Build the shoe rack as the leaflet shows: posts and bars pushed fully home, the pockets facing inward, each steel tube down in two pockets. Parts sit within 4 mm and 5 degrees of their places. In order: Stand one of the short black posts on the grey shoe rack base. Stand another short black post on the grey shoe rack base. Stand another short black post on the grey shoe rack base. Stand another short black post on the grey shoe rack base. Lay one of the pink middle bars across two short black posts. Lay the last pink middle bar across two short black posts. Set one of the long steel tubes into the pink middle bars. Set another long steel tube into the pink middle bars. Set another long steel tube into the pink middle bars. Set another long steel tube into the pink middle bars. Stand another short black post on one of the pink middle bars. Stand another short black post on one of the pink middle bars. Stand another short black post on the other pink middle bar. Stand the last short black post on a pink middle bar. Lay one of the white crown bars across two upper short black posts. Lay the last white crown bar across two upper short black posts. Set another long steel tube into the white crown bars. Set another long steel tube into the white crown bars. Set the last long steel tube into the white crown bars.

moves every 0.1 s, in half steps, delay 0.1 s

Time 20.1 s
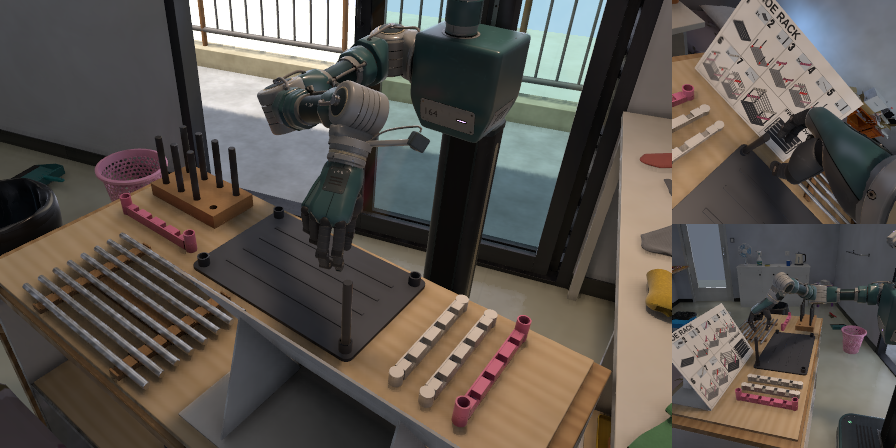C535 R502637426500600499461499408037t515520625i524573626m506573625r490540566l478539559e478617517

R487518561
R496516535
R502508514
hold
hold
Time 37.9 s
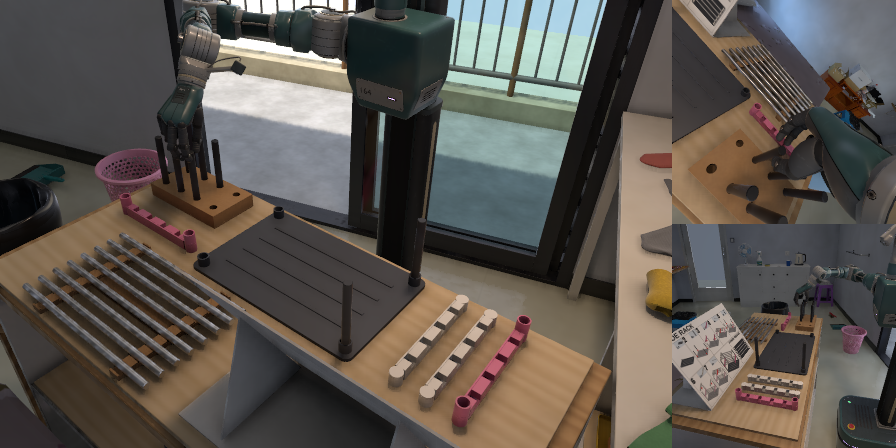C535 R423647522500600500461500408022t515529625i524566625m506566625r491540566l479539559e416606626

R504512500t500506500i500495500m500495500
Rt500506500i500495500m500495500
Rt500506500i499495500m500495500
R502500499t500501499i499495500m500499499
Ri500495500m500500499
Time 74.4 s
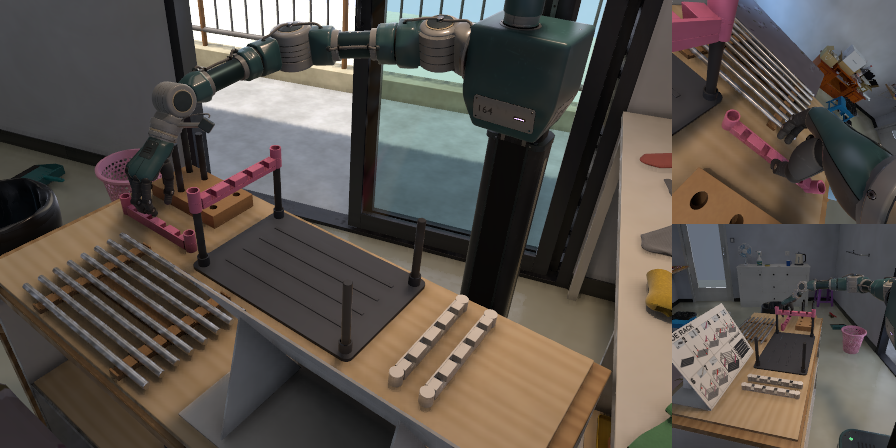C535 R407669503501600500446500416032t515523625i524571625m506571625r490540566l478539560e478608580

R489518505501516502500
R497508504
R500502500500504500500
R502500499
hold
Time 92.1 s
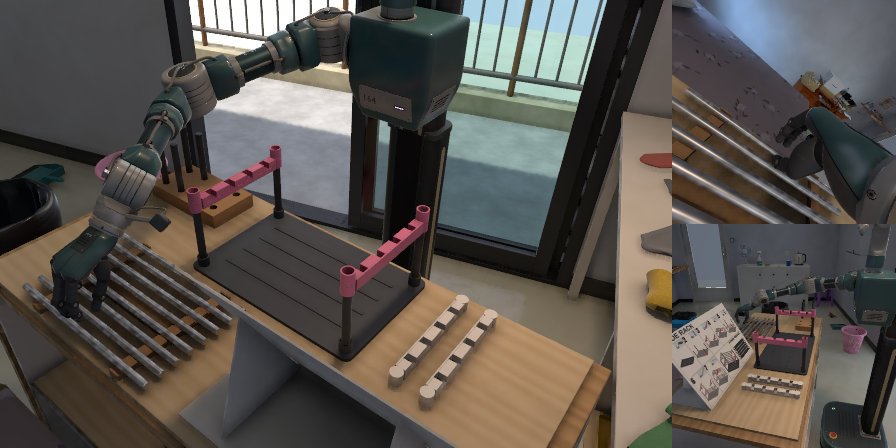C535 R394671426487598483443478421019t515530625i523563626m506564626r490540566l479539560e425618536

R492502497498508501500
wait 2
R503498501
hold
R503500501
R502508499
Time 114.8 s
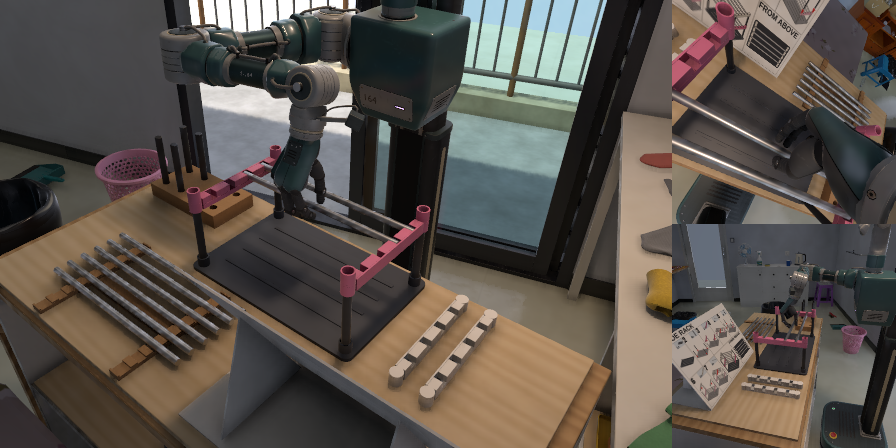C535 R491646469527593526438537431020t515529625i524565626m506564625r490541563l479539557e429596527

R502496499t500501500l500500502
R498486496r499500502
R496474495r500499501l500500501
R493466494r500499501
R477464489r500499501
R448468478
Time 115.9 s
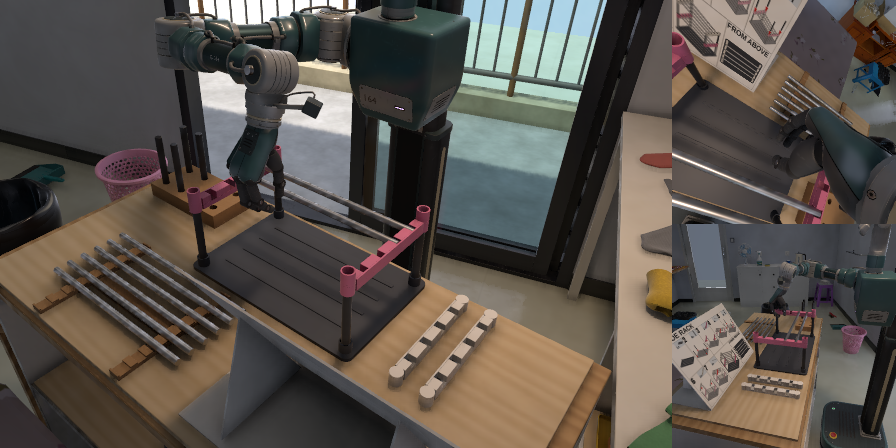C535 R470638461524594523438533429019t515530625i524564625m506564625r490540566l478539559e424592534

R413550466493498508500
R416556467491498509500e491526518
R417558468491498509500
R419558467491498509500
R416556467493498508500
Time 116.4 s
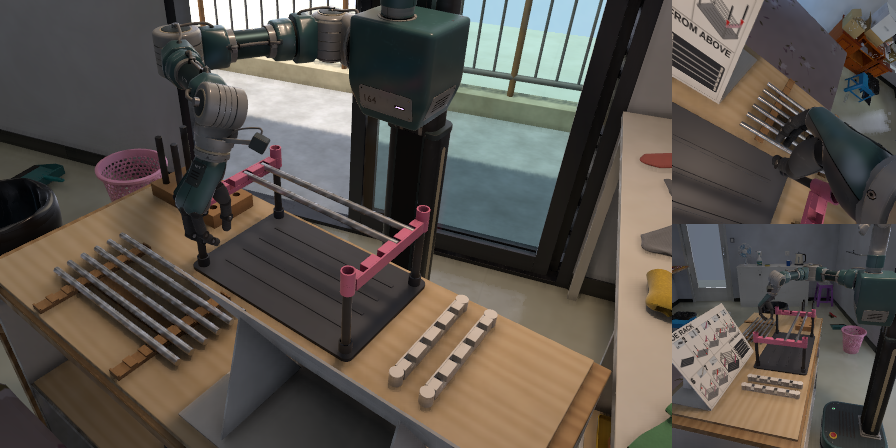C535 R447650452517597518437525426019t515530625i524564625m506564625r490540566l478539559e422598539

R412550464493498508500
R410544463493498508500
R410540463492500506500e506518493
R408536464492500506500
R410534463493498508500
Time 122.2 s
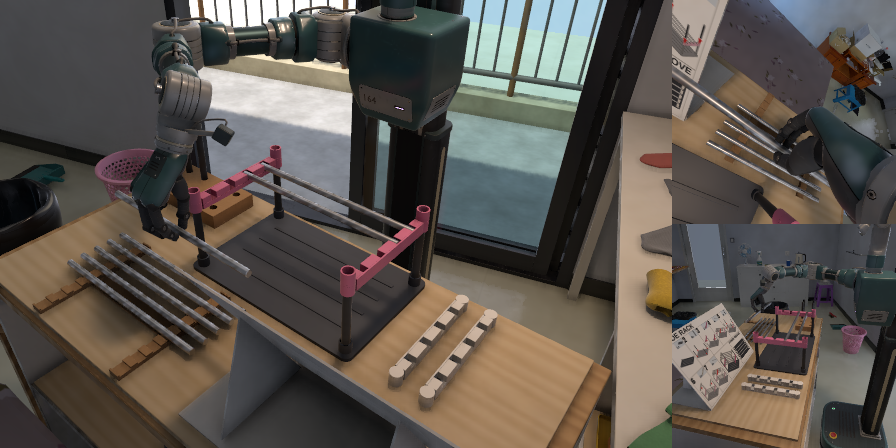C535 R435641447511598514438518424009t515536625i524560625m507559626r490541561l479540555e422595540

R604458524510500493500
R607472525512500492500
R608488527511500490500
R608504527511500490500
R602518529510500493500
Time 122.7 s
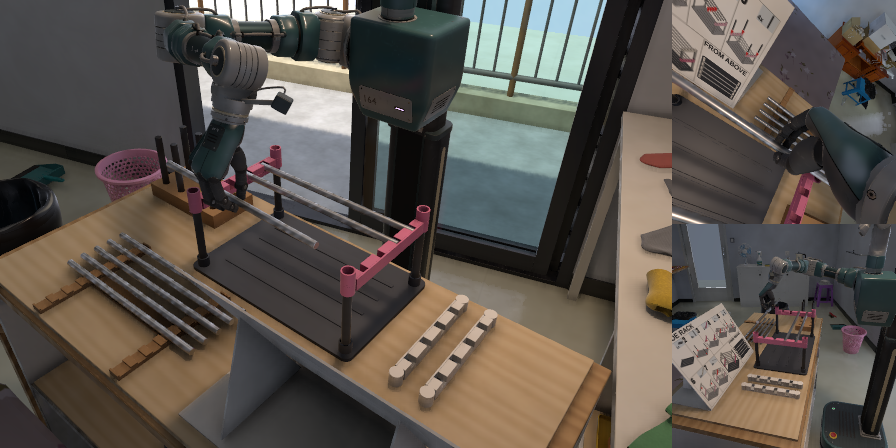C535 R461632453517596522439528426009t515536625i524560625m507559625r490541560l479540555e425588533

R596524530510500493500e520502467
R575522524508500494500
R552514517
R532508512504500498500
R519502507
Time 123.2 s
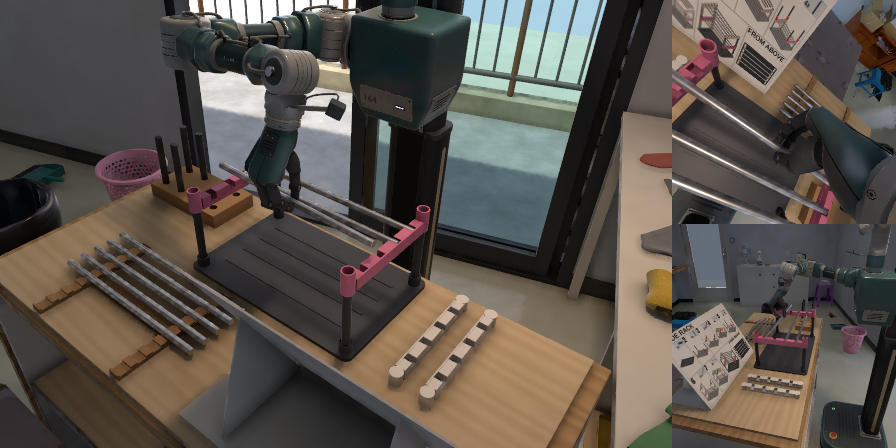C535 R482637460522593528441536428009t515536625i524560625m507559625r490541560l479540555e429589526

R510500502
hold
hold
hold
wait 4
R502510499501496502500
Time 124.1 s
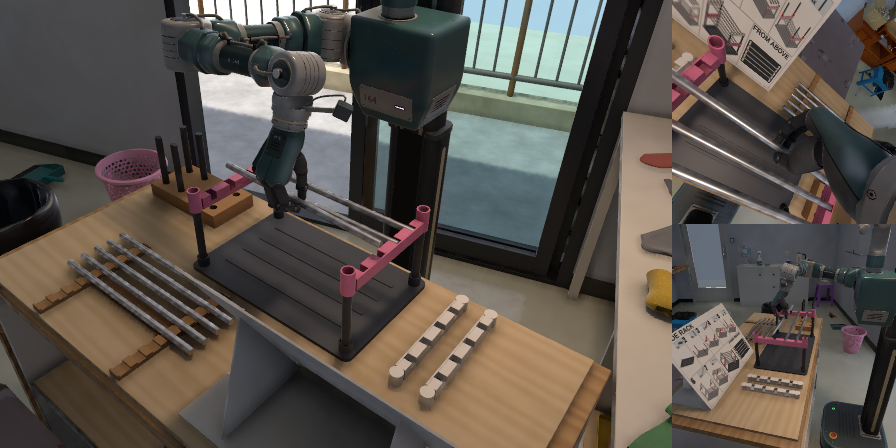C535 R484637461523593529441537428009t515536625i524560625m507559625r490541560l479540555e430590525

R502518499504492503500
R503520501
R503516501501496502500
R503514501
R504512500501500502500
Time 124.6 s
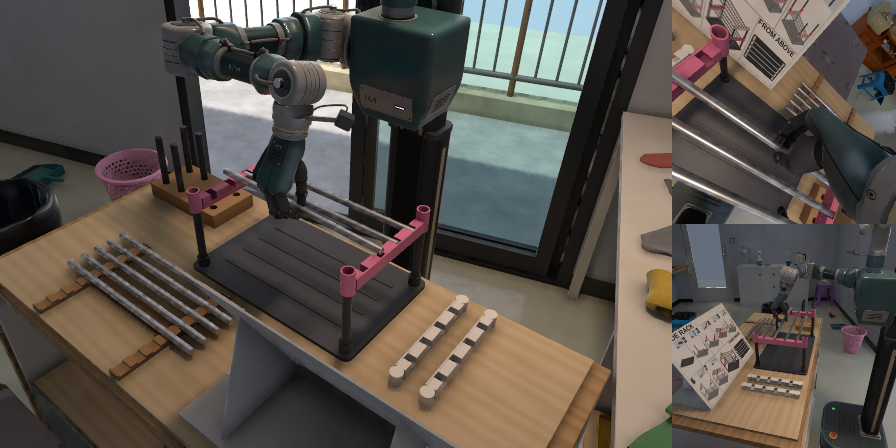C535 R483641461520593531444537426009t515536625i524560625m507559625r490541560l479540555e430591524

R505508497
R509504496
R507504497497500499500
R506506499496500497500
R501510502
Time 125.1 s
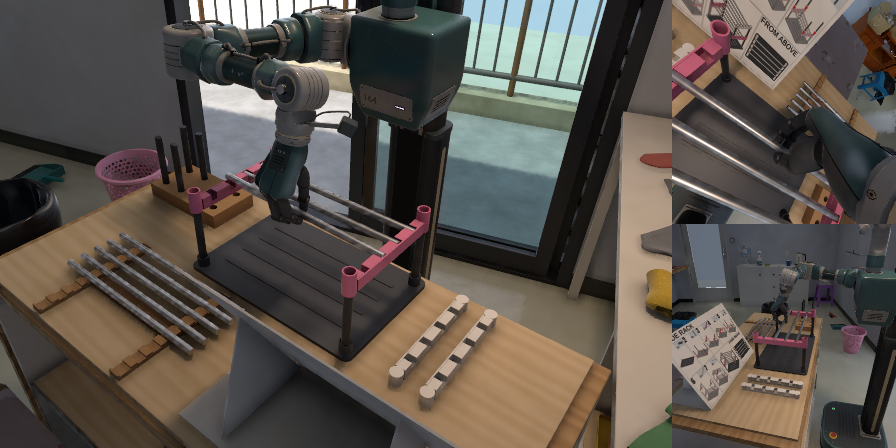C535 R484643460520593531443537426009t515536625i524560625m507559625r490541560l479540555e431592523

R501510502498500496500
R503510501498500496500t499505498
R503508501496500497500
R501506502
R501502502
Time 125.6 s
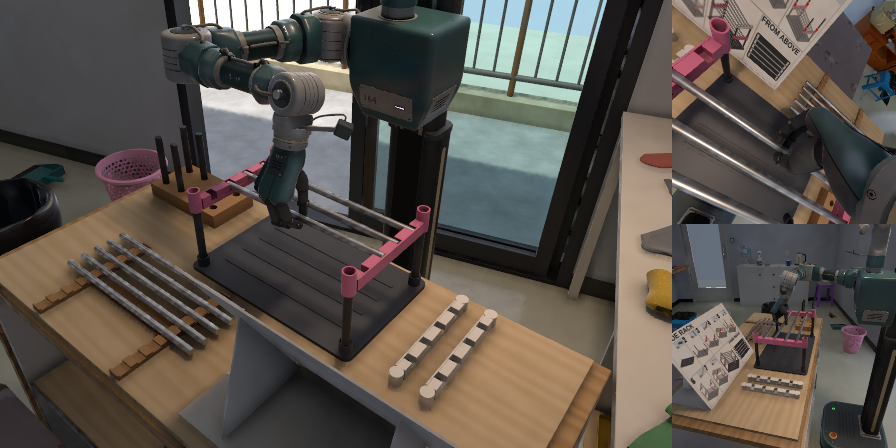C535 R484646460523593529444537425009t515536624i524560625m507559625r490541560l479540555e430595525

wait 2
Rt500503500i500499500m500499500
Rt500500501i500499500m500499500
Rt500499500i500501500m500501500
Rt500499500i500502500m500502500
Rt500498499i500503500m500503500
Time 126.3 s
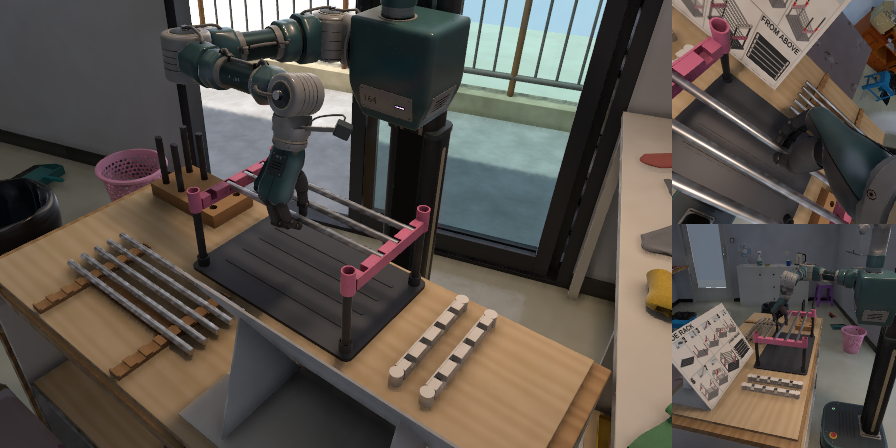C535 R484646460523593529444537425011t515534625i524561625m507560626r490541560l479540555e429595525

Rt500497500i500503500m500503500
Rt500496500r500500502l500500502
Rt500497500i499500500r500499503l500499502
Rr500499503l500499503
Rr500500502
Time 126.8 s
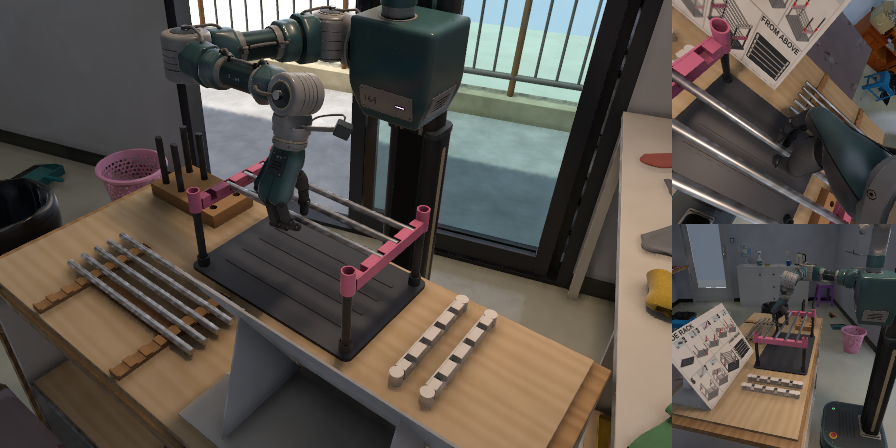C535 R484646460523593529444536425018t515530625i524564625m507564626r490540562l478540556e429595525

R502496499r500500502l500500502
R500486496i501500500r500500502
R496474495
R494466496
R478464495
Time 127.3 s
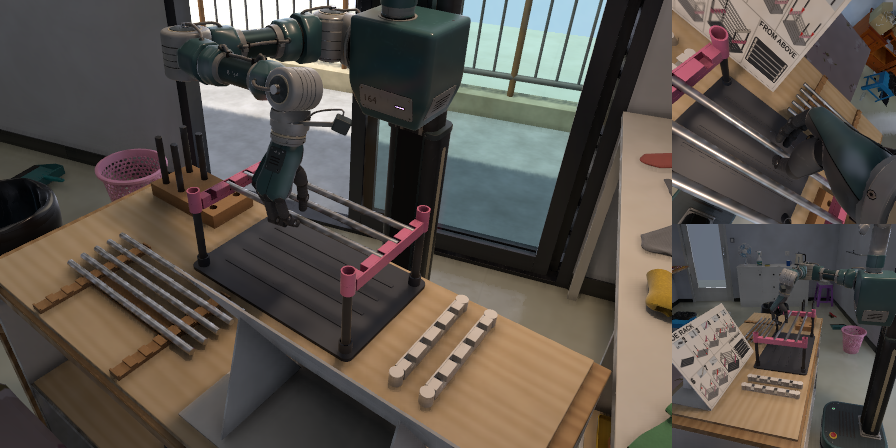C535 R483642459523593528444536425019t515530625i524563625m507564626r490540566l478539559e429594525

R450466488
R423478481
R407494475e481498531
R403514472496500502500
R405532472495502504500
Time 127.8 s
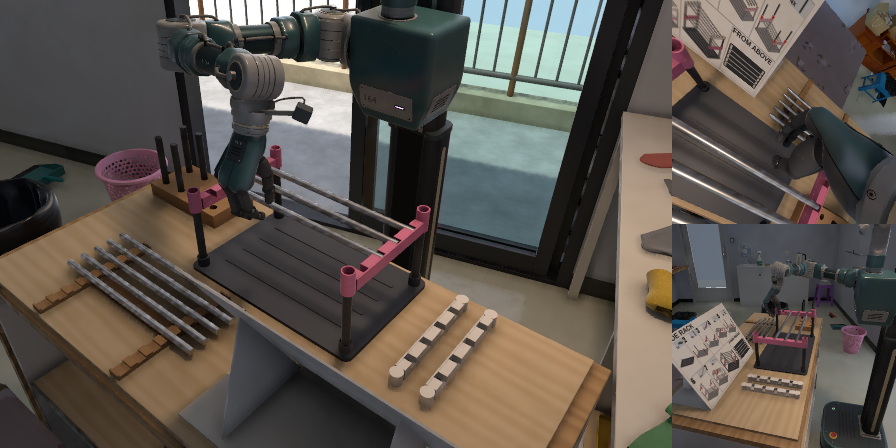C535 R466637455523593529444537425019t515530625i524563625m507564626r490540566l478539559e426592530

R410548474494502505500
R415556474494502505500
R417562475494502507500
R419564474494502507500
R418560472492502506500e498528505
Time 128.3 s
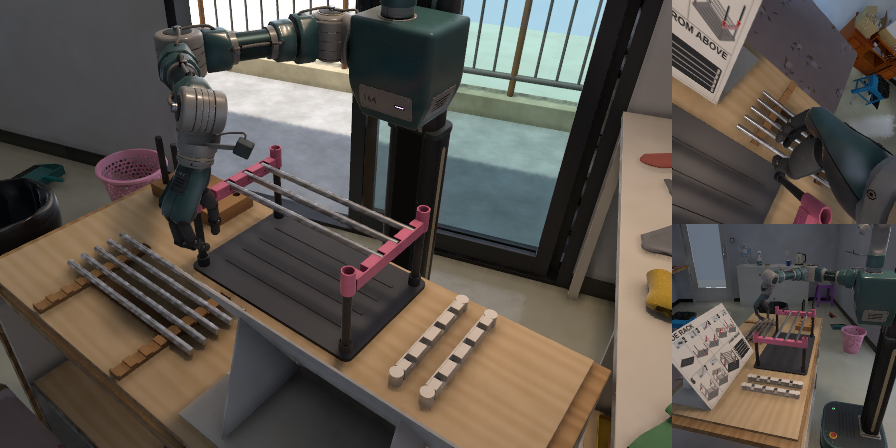C535 R443650448519595525442531425019t515530625i524563625m507564626r490540566l478539559e423598535

R417556473492502506500e500522500
R411550475494502505500
R409548476494502505500
R408544479
R415546483495500504500
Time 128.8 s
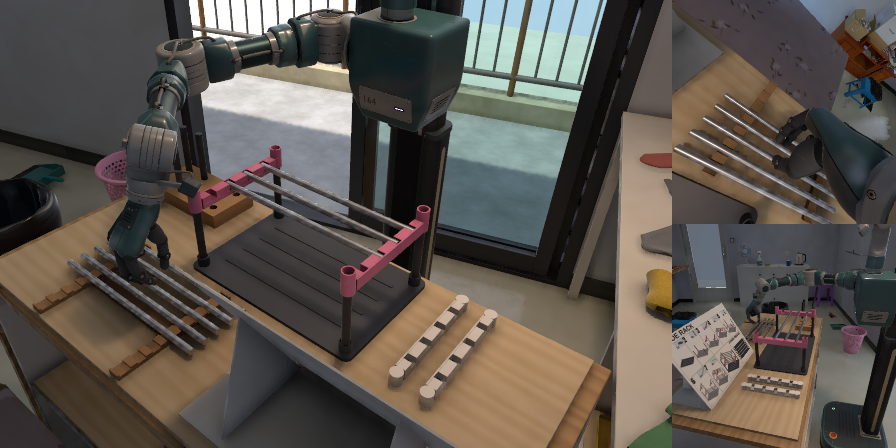C535 R419664442516597520440525424019t515530625i524563625m507564626r490540566l478539559e424605535

R427538486495500504500
R448530489
R470518492
R485512496
R495504498
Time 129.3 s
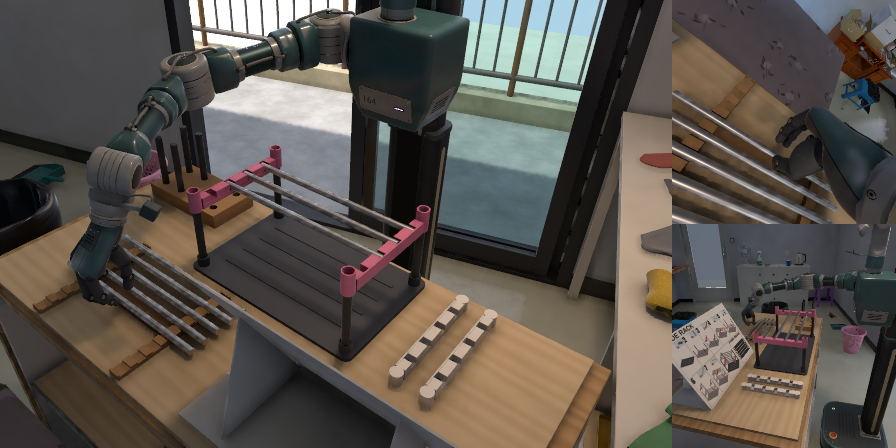C535 R404672439515597518440523424019t515530625i524563625m507564626r490540566l478539559e426610531

R500500500
hold
hold
R504506505499502503500
R503514507
R504522509499502503500
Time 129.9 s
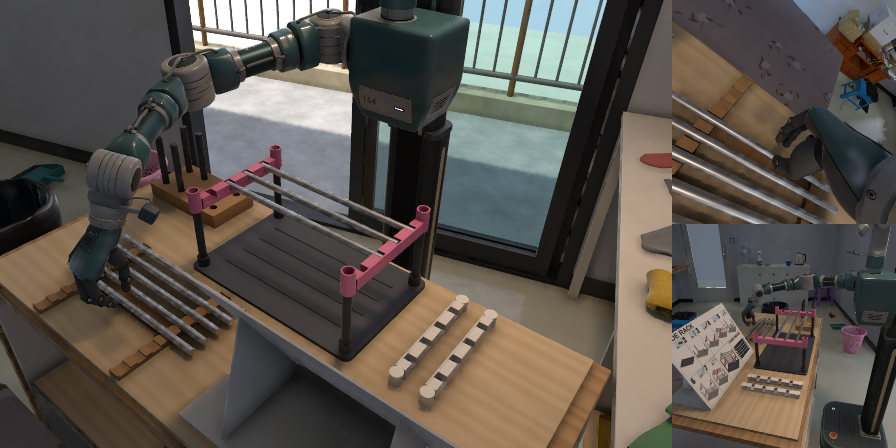C535 R403674439514598517439522424019t515530625i524563625m507564626r490540566l478539559e427611531

R505524506
R507524506
R507520506e503508496
R504514505e503502496
R504508503
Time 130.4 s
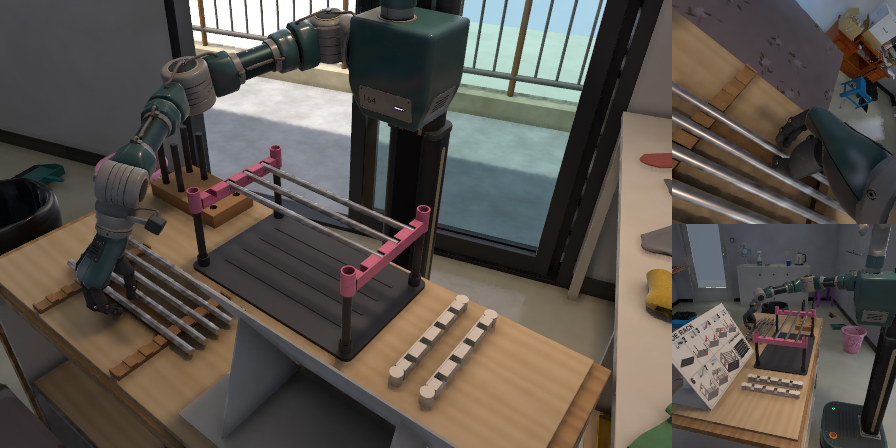C535 R404680441513598517438521424019t515530625i524563625m507564626r490540566l478539559e426614532

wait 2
R503500501
hold
Rt500504500i500498500m500497500
Rt500506500i500495500m500494500
R503500501t500506500
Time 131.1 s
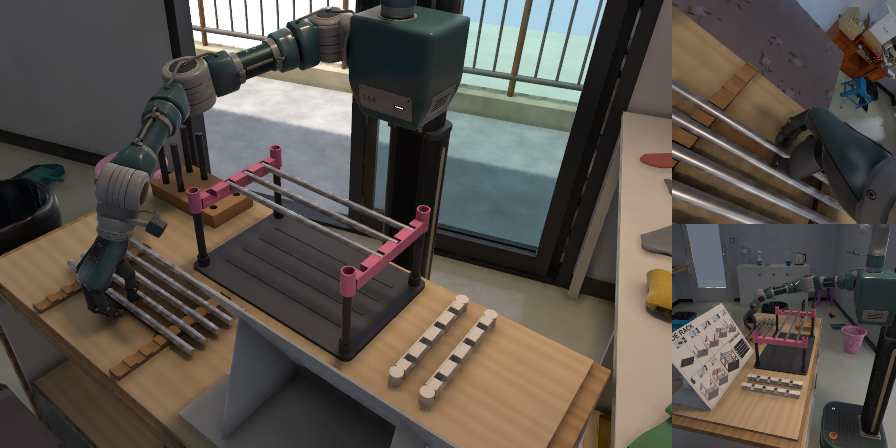C535 R404681441513598517438521424018t515530625i524563625m507563626r490540566l478539559e426614532

Rt500506500i500495500m500494500
Rt500501499i500495500m499499499
Rt500504499i499499500m499498499
Rt501508498i499499499m499497499r500500499l501500499
Rm500497499r500500497l501500498
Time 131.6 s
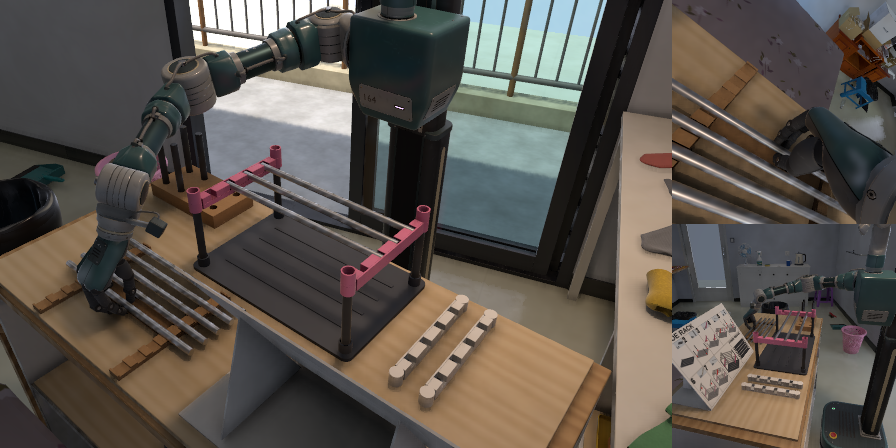C535 R404681441513598517438521424010t515533625i524558626m506558626r490540566l478539559e426614532

Rt501507498i500498499l501500497
Rm500496498r500500497
hold
Ri499497499r500501498l500501499
R503496501
R503480501
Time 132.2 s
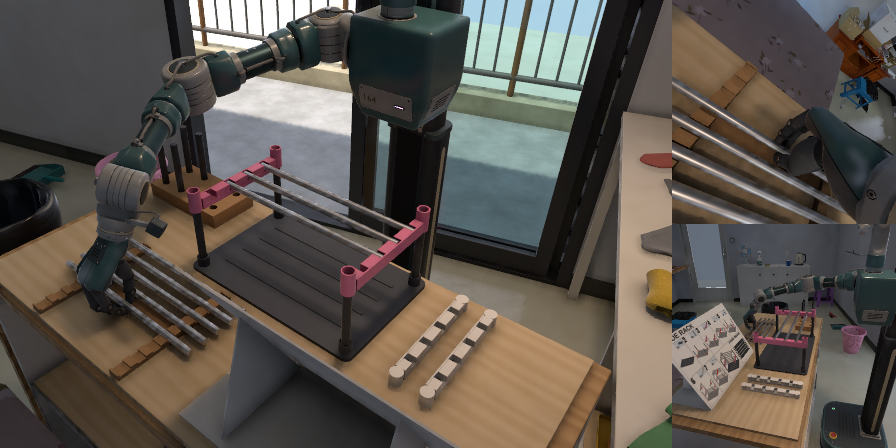C535 R404681441513598517438521424008t515535625i524558625m506558626r490540561l479540556e426614532

R505462502
R510442507
R517430512502500499500
R530420526
R544418537503500496500e478458539
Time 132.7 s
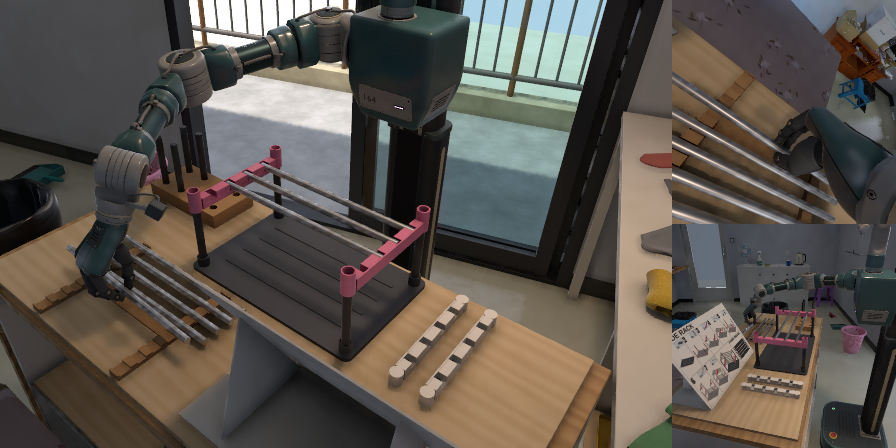C535 R405671442513598517438522425008t515535625i524558625m506558626r490541561l479540555e424609535

R552422546503500496500
R552430546505500496500
R545448539t499506498m500497499
R532464527
R518484516
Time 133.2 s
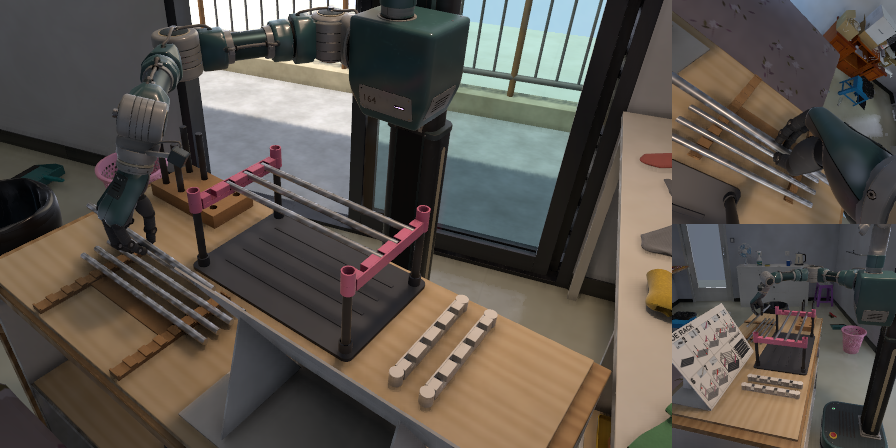C535 R417653452515597519438524425008t515535625i524558625m506558626r490541561l479540555e419600545

R509492505502500499500
hold
hold
hold
R503490501e500490500
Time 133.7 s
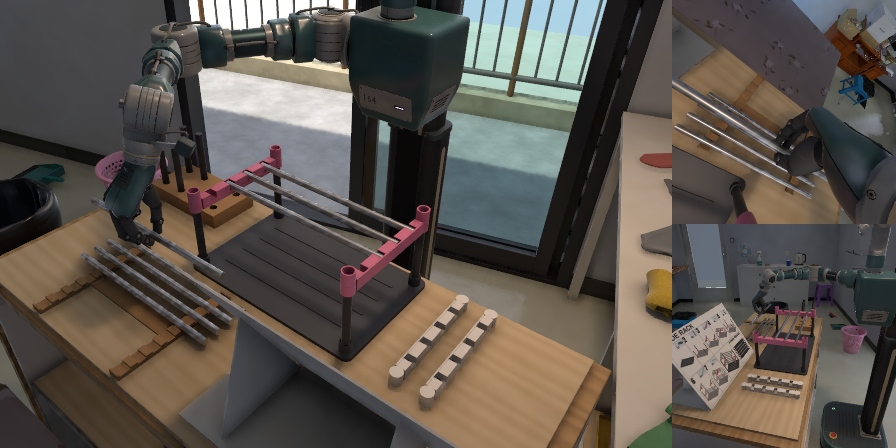C535 R419651454516597520438525425008t514535625i524558625m506558626r490541561l479540555e419599546

R503476501e500474500
R503458501e500460500
R503446501e499454498
R503440501e501450497
R503448501e500456500
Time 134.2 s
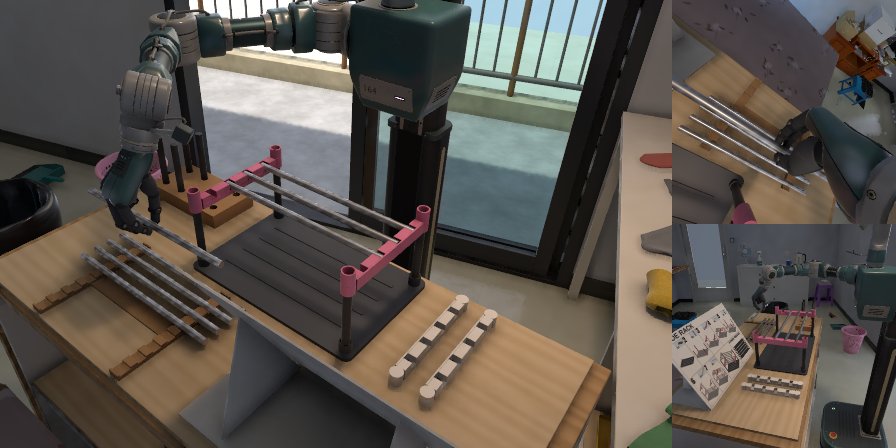C535 R419644454516597520439525425008t514535625i524558625m506558626r490541561l479540555e419592546

R503456501e501458497
R503460501e500462500
R503458501e499458498
R504458500e501458497
R504464500e500464500
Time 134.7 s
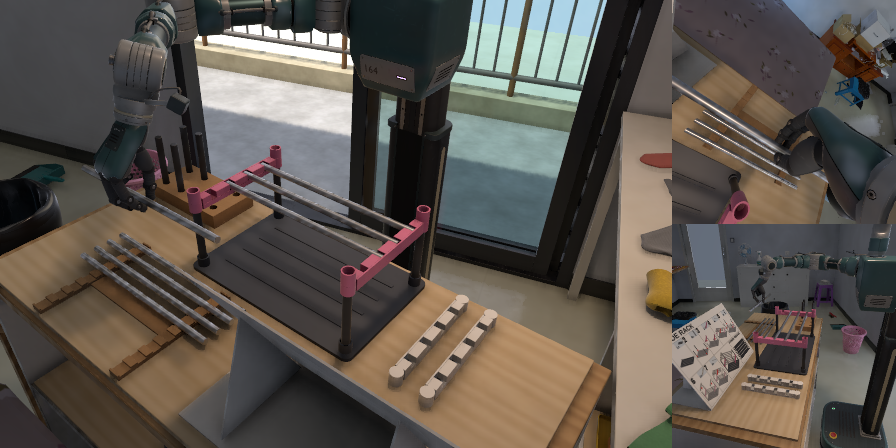C535 R419632454516597520439525425008t514535625i524558625m506558626r490541561l479540555e419581546

R504478500e501476497
R503492501
hold
hold
hold
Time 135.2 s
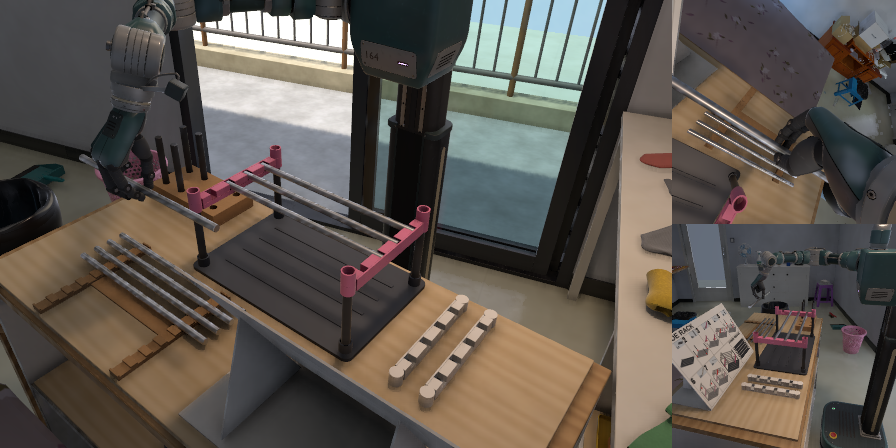C535 R419628454516597520439525425008t514535625i524558625m506558626r490541561l479540555e419575546

hold
B497504500
B492514500
B484527500
B477539500
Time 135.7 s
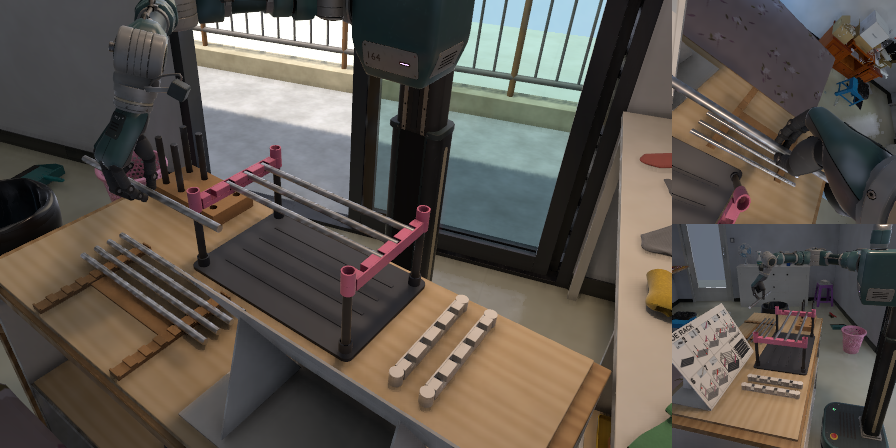C535 R421628454516597520439526425008t514535625i524558625m506558626r490541561l479540555e421575546

Rt501505499m500496498 B471548500
B468554500
B467557499
B468555500
B471550500
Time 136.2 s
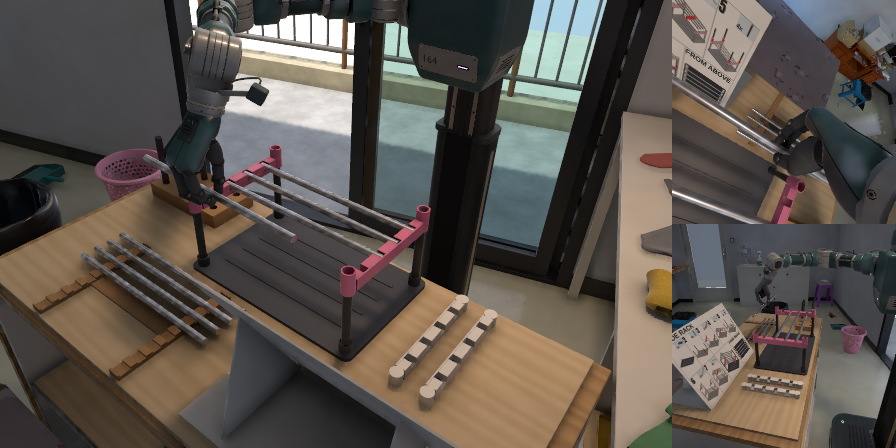C535 R452627450516597520438525425009t515534625i524558625m507558625r490541561l479540555e449575542

B475542500
B481532499
B488519500
hold
hold
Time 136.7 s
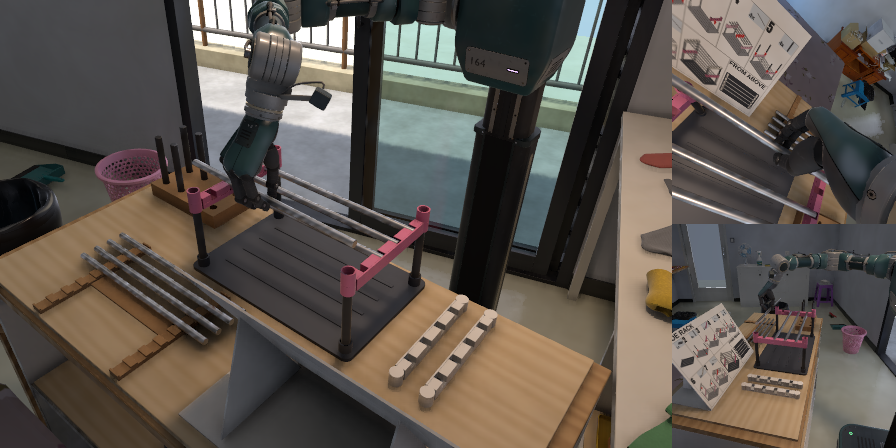C535 R472627447516597520438525425009t515534625i524558625m507558625r490541561l479540555e471575540

hold
hold
hold
hold
hold
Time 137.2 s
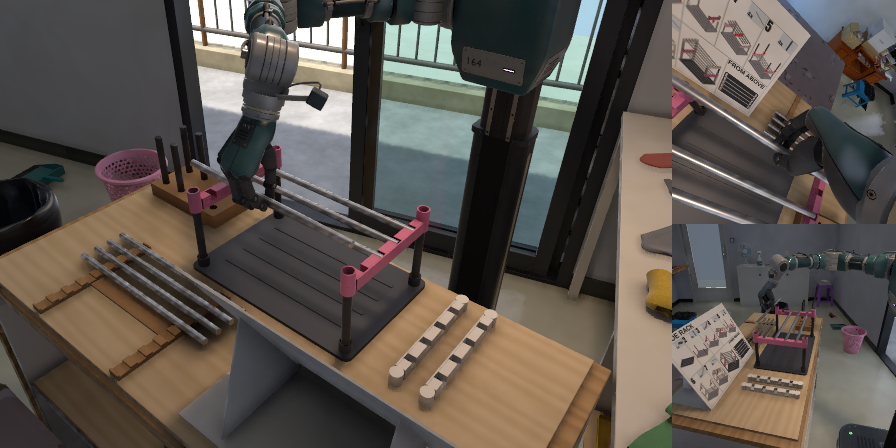C535 R471627447516597520438525425009t515534625i524558625m507558625r490541561l479540555e471575540

hold
R514516511505500496500
R525532519511500490500
R525540521513500490500
R519536513510500493500
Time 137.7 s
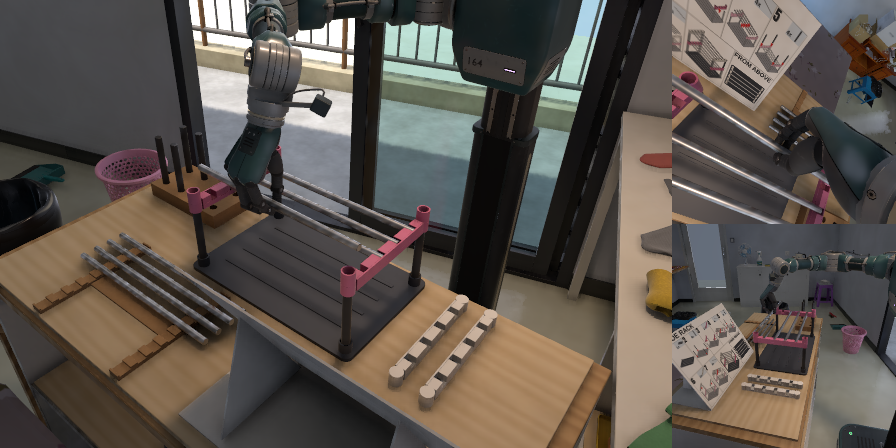C535 R474632450520595524440531427009t515534625i524558625m507558625r490541561l479540555e471577540

R515528508506500495500
R509516505
R505504502502500499500
R503500501
hold
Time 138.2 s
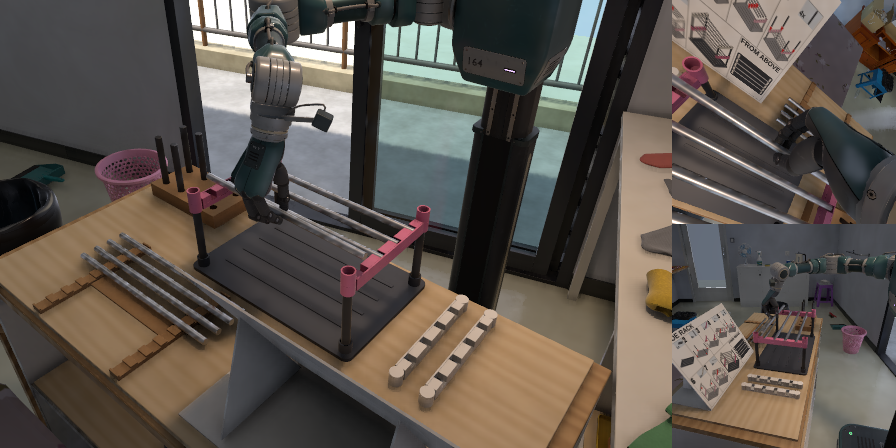C535 R476637451523593528441536428009t515534625i524558625m507558625r490541561l479540555e472580539

hold
hold
R501508502501498502500
R497518504502494504500t499506498m499497499
R498522505
R501516502501498502500
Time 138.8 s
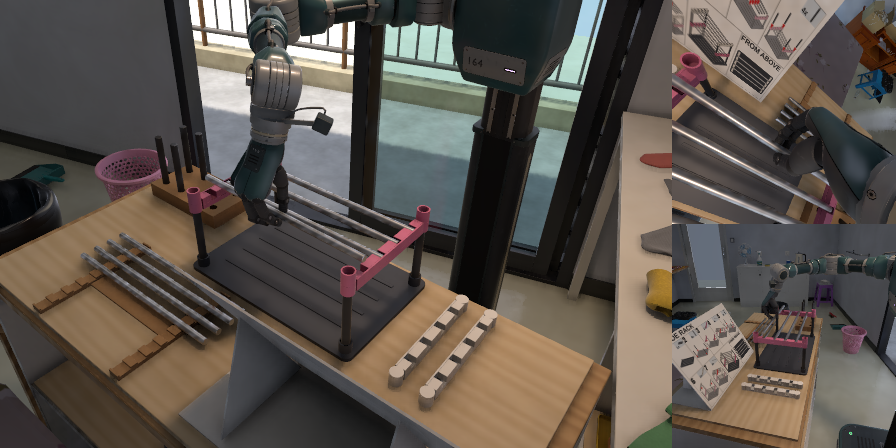C535 R475639452521593529442536427008t515534625i524558625m506558625r490541561l479540555e472580539

R503512501
R504510500
R506508499
R509504496
R509504496
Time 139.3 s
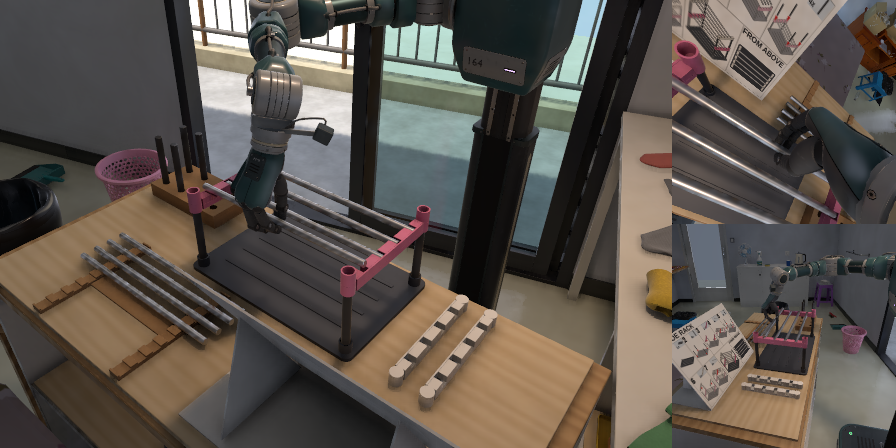C535 R475642452521593530442536427008t514535624i524558625m506558626r490541561l479540555e472582539

R505506497499500498500
R501508502498500496500
R499508503
R501510502496500497500
R503508501496500497500
